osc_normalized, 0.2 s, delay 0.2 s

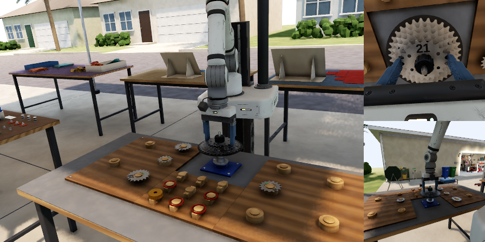R 501 89 105, 1 0 -100, -19 -98 0, 87. Base. Camera 1446 383 514, -86 -40 -32, -39 92 -9

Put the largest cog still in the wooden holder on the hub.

[0.000, 0.000, 0.000, 0.000, 0.000, 0.000, -0.86, 0.000, 0.000, 0.000]
